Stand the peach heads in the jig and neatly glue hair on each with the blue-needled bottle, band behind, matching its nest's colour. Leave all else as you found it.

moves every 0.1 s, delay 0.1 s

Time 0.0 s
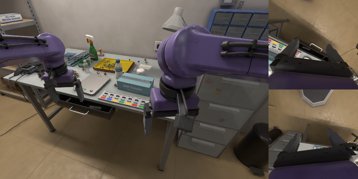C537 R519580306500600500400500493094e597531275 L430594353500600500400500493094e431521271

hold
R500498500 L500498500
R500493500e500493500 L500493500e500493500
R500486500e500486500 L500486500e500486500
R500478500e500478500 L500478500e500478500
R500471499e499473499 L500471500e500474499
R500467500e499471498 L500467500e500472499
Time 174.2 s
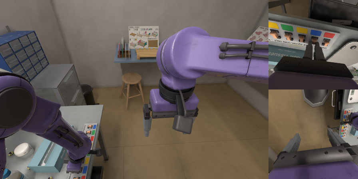C537 R519581306500600500400500493094e597530274 L430666314469595498505500400020e445535286

hold
R499501499500500500462 L500498500
R493509496498503500500 L500491500
R485519492495506500500 L500482500
R473535485491511500500 L500473500e485480482
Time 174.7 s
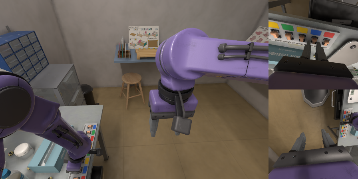C537 R518582306500600499400500494056e596530274 L430664314469595498505500400020e445534286

R462549480488515500500 L500464499e481476476
R454559475485518501500 L500449500e475468464
R450563474485519502500 L500433500e471463452
R449564473484520503500 L500421500e469462442
R448564472485520504500 L500417499e471467439
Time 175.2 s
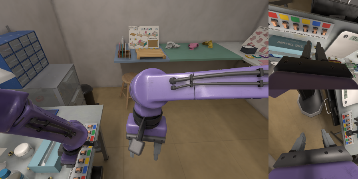C537 R503601297498598482401501515056e585530283 L430646314469595499505500400020e438524275

R448564473485521505500 L500428499e477476448
R447564473485521506500 L500444499
R447564474485521507500e458532535 L500466500
R447564475485520508500e458537533 L500483500
R446564475486520509500e459542531
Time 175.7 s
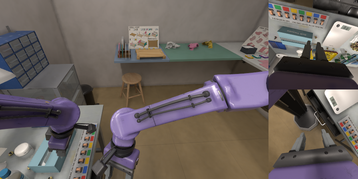C537 R482627287485592465409501541056e567537297 L430623314469595499505501400020e429514256

R447562476487520509500e460545527
R455553479489517508500
R465540484492514507500
R479524491
R489512496
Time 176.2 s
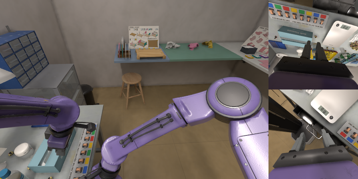C537 R465648279467584456420501561056e553553307 L430622314469595498505500400020e429514254

hold
hold
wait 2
B500500502
B500500508
B499500518
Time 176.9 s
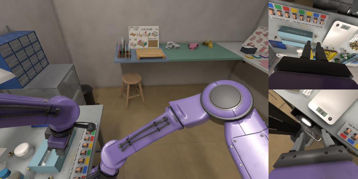C537 R463650278465583456422500562056e550555308 L430622314469595498505500400020e429514255

B498500529
R499500499 B497500538
L499499499 B497500547
R499500499 L499499499 B497500555
L499500499500499500500 B497500563
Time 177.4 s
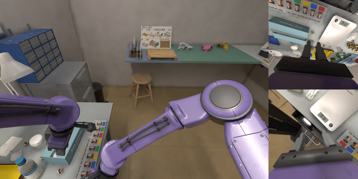C537 R463649278465583456422500562056e550555308 L430622314469595498505500400020e429514255

B496500569
B495500575
L499500499 B495500580
B495500584
B495500587
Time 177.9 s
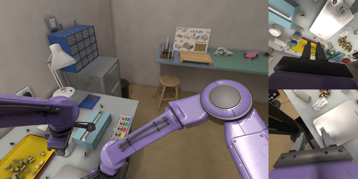C537 R463650278465583456422500562056e550555308 L430622314469595498506500400020e429514254

B494500589
B494500590
B494500589
B495500588
B495500585
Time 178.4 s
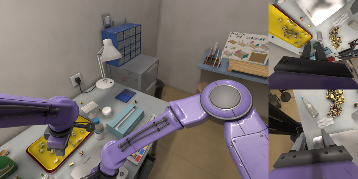C537 R463650278465583456422500562056e550555308 L430622314469595498506500400020e429514254

R500500500 B495500580
B495500575
B496500569
B496500562
B496500554
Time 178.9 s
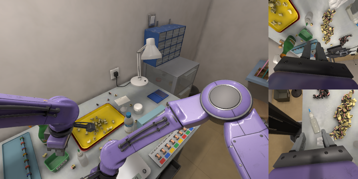C537 R463650278465583456422500562056e550555308 L430622314469595498506500400020e429514255

B497500545
L501499500 B498500537
B498500527
R501500501 L502500501 B498500517
L502500501500501500500
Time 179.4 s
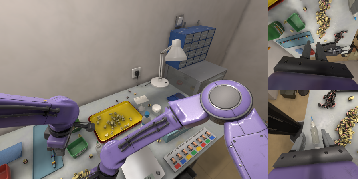C537 R463650278465583456422500562056e550555308 L430622314469595498506500400020e429514254

hold
hold
hold
hold
hold
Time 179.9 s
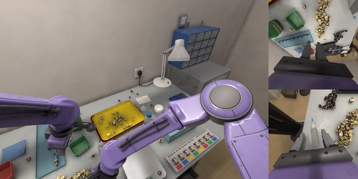C537 R463650278465583456422500562056e550555308 L430622314469595498505500400020e429514254

R500511499500500500492
R500522499
R499534499
R498538499
R499539499
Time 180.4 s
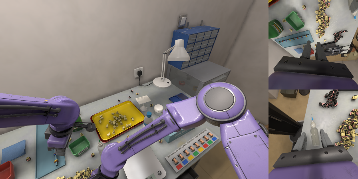C537 R462655278465583456422500562048e548558309 L430622314469595498505500400020e429514255

R500535499
R501527500
R500518500
R500510500
hold
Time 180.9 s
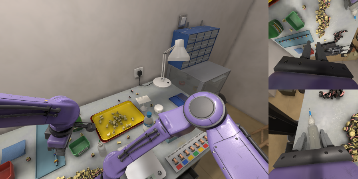C537 R462667277465583456422500562048e544566310 L430622314469595498505500400020e429514255

hold
hold
hold
R500500500500500500497
R500500500500500500496
hold
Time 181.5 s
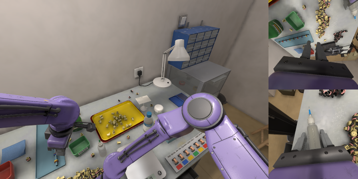C537 R462669277465583456422500562046e544567310 L430622314469595498505500400020e429514255

R500500500500500500497
hold
R500500500500500500497
hold
R500500500500500500497
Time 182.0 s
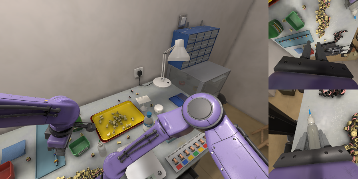C537 R462669277465583456422500562038e544567310 L430622314469595498505500400020e429514255

hold
R500500500500500500497
hold
hold
R500500500500500500496
R500500500500500500509
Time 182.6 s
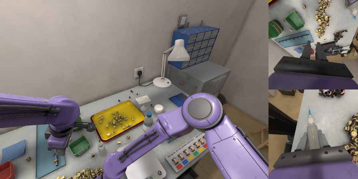C537 R462669278465583456422500562034e543567310 L430622314469595498505500400020e429514255

hold
hold
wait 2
R500494500e505499501
R500487500
R500475500
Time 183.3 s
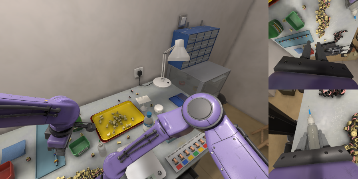C537 R462668278465583456422500562035e544567310 L430622314469595498505500400020e429514255

R502467500500499500500
R511469503500494500500
R524476507501488499500
R544481514503477498500
R562482521505468497500e541493500
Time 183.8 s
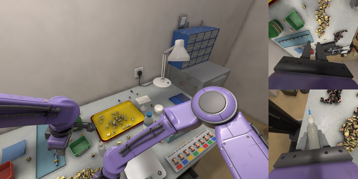C537 R465658278467583455419500559035e549561310 L430622314469595498505500400020e429514255

R575481525506461497500e546491498
R580479528506459497500e547490495
R582479529507457497500e546486491
R582479530507457498500e545486488
R582479530507457499500e546485484
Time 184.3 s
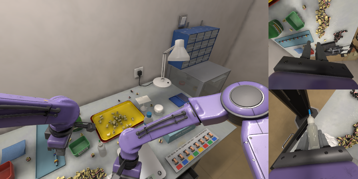C537 R491651288491587452401499516035e566557308 L430622314469595498505500400020e429514255

R581479531507457500500e548487481
R581479531507457501500e550489478
R580478532507457501500e554493474
R579478532507457502500e557497469
R579478532507457503500e559504464
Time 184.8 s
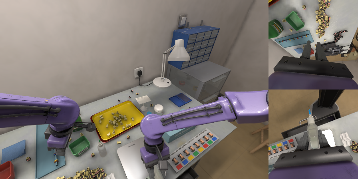C537 R523643300515592464409499459035e586552301 L430622314469595498505500400020e429514255

R578479532506457504500e562510458
R578479532505457504500e563518453
R577479532504457505500e561527449
R577479532504457505500e557535445
R576479532503457506500e550540443
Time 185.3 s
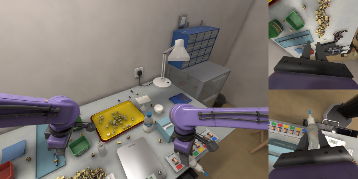C537 R553634313524596483445499416035e611556284 L430622314469595498505500400020e429514255

R574480531503458505500e541543445
R563482526502464504500
R549486520501472503500
R530491512500483502500
R516496506
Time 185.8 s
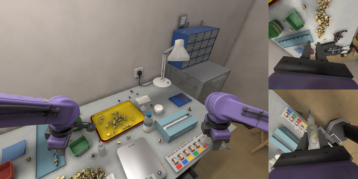C537 R579627324521598499494500400035e626571265 L430622314469595498505500400020e429514255

hold
hold
R500500500
hold
hold
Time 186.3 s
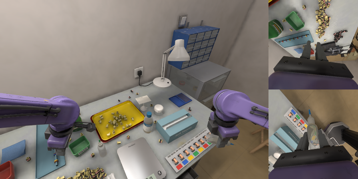C537 R583626325520598500502500400035e628574262 L430622314469595498505500400020e429514255

hold
R499499500
hold
R499499501
R499500501
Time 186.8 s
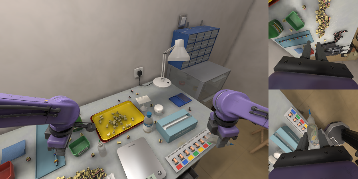C537 R583625325520598500502500400035e628573262 L430622314469595498505500400020e429514255

hold
hold
hold
B501500498
B502500491
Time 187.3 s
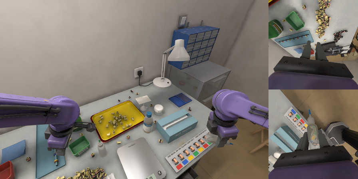C537 R583626326520598500502500400035e627573263 L430622314469595498505500400020e429514255

B504500479
R501500500 B506500466
R502500499 B508500455
L502500501 B510499445
B512499436
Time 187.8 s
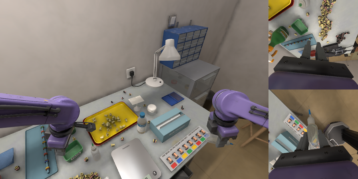C537 R583625326520598500502500400035e628573263 L430622314469595498505500400020e429514255

B513499429
B514499424
R501500499 B515499418
L501499500 B516499415
B517499413
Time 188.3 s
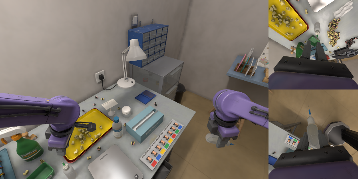C537 R583625325520598500502500400035e628573262 L430622314469595498505500400020e429514255

B517499413
B516499415
B515499418
B514499424
B513499430
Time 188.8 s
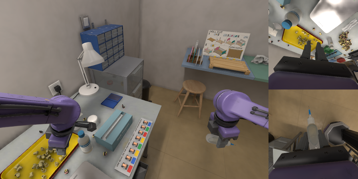C537 R583626325520598500502500400035e628574262 L431622314469595498506500400020e429514255

B512499438
R499499500 B510499448
L499500499 B508499458
R498499500 B506500470
L498500498 B504500481
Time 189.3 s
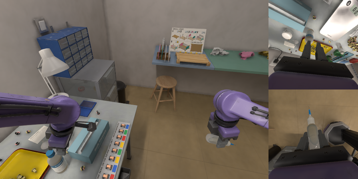C537 R583626325520598500502500400035e628574262 L430622314469595498506500400020e429514255

hold
R498500501 B501500504
B502500516
B504500527
L498501500 B506500537
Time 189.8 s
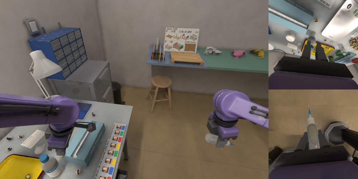C537 R583625326520598500502500400035e627573263 L430622314469595498505500400020e429514255

B507500546
R499500501 B509500555
B510500562
B512500569
R499499501 L499500500 B512501576
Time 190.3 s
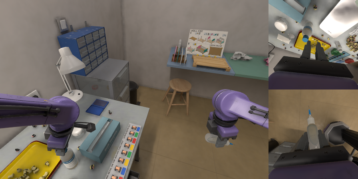C537 R583626326520598500502500400035e627573263 L430622314469595498505500400020e429514255

R499499501 B513501581
B514501585
B514501586
R499500500501499500500 B514501588
B514501588
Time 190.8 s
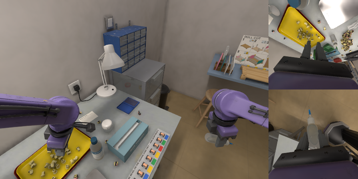C537 R582625326520598500502500400035e627573263 L430622314469595498505500400020e429514254

B515501587
R499499500500500500500 B514501585
B513501581
R500499499 B512501575
B511501568
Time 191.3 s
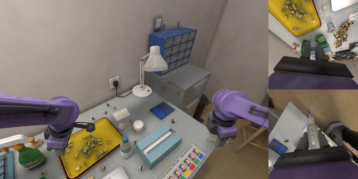C537 R582626326520598500502500400035e627573263 L430622314469595498505500400020e429514254

B510501561
R501500499 B509500553
B508500544
B506500535
R501500499 B504500525
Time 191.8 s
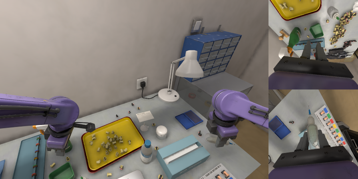C537 R582625326520598500502500400035e628573263 L430622314469595498505500400020e429514254

L501499500 B502500514
R502500498
hold
L501500500
hold
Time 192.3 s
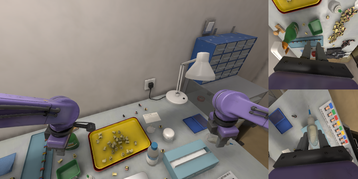C537 R583626326520598500502500400035e628573262 L430622314469595498505500400020e429514255

R499499500
hold
hold
hold
R507502499500496505500 L509500502500509500507
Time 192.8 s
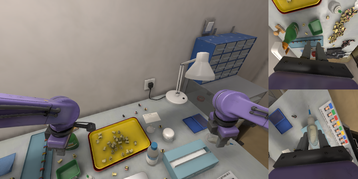C537 R583625325520598500502500400035e628573262 L430622314469595498505500400020e429514255

R514505497499492511500 L519501504500520500500
R525510494498486521500 L536502506500538500500e495501500
R534514489496480529500 L551502508500553500500e491502503
R536516483493477535500 L562502509500563500500e486504507
R533516476491475536500 L567502509500567499500e484506511
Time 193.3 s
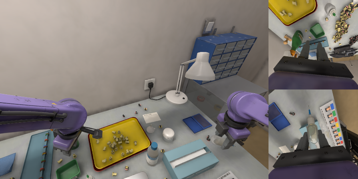C537 R589628324502600500515499401035e631583253 L439622316470595508474500403027e429514255

R525515468488474536500 L568503507500569499500e482509516
R516514460486474535500 L568504505499569499500e480512522
R508513451483474534500 L568504502499569499500e479516528
R503512446482475532500 L569504499500569499500e478521533
R500511450483478527500 L569504496500569499500e479525537
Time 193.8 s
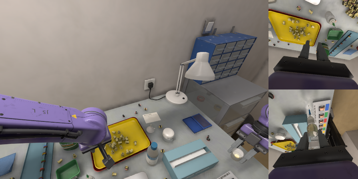C537 R598634311459588477547499412035e631594241 L465624318488595528407499462027e422518261

R498510459486483520500 L568504493500570499500e481531540
R498507474490489512500 L567504490500570499500e485535543
L566504487499570499500e489540545
R499501495 L565503483499569499500e495544547
L564503479499569499500e503548547
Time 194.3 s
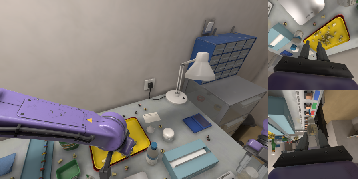C537 R598637297445569453566500424035e631594239 L491625315515595526415499552027e416529277

L563502476500569499500e512549545
L562504473500569499500e522551543
L561511471500570499500e533554541
R500500500500500501500 L559521469499570500500e544558538
L558527467499570500500e554560532
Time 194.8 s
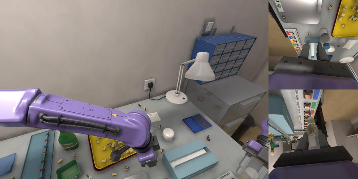C537 R598638296445569452566500425035e631593239 L516627306529596503491499600027e421547294

L555529467499567499500e560557523
L547524471499557499500e555548514
L536519477500545499500
L522511486500528499500
hold
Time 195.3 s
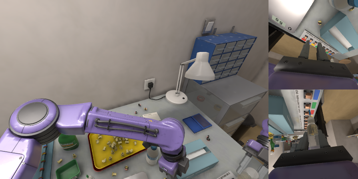C537 R598638296445568452566500425035e630593239 L536636295521596479569501572027e442568303

hold
hold
hold
hold
hold
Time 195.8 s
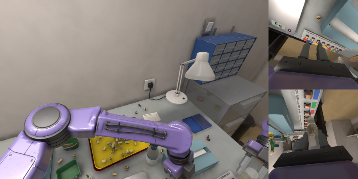C537 R598638296445568452566500425035e631593239 L539638293519596477578500563027e446570303

hold
R500500499
hold
hold
hold
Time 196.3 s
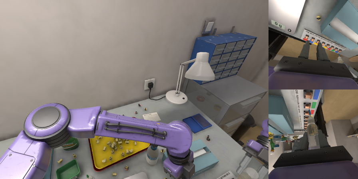C537 R598638296445568452566500425035e631594239 L539638293519596477577500563027e446570303

hold
R495501498500499499500
R491502496
R486503494
R486504493501500499500
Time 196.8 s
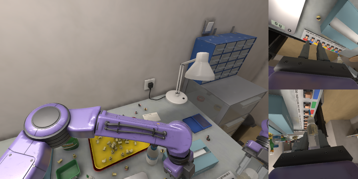C537 R597638296446568451567500425035e630594239 L539638293519596477577500563027e446570303

R489503495
hold
hold
hold
hold
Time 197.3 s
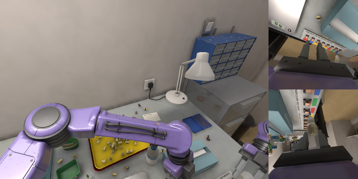C537 R594639294446569452567500425035e630595237 L539638293519596477577500563027e446570303

R499499500500500500507
hold
hold
hold
hold
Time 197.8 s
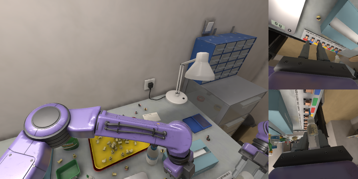C537 R593639294446569452567500425034e630595237 L539638293519596477577500563027e446570303

hold
hold
hold
hold
hold
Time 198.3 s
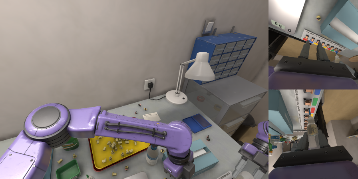C537 R593639294446569452567500425034e630595237 L539638293519596477577500563027e446570303

hold
R509500504500500500509
R519500508499500501500
R527500512
R528500513499500501500
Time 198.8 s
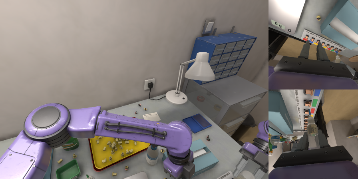C537 R595639295446569452567500425034e630595238 L539638293519596477577500563027e446570303

R521500510
hold
hold
hold
hold
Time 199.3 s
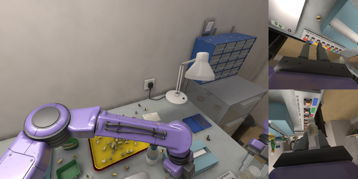C537 R603639298445568451567500425035e631592242 L539638293519596477577500563027e446570303

R500500500500500500507
hold
hold
hold
hold
